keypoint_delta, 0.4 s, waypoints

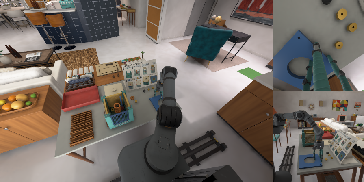R 249 858 702, 0 100 0, -36 0 93, 71. Base. Camera 874, 0 74 67, 100 0 0

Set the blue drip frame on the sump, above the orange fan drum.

R500477500494500508506500492
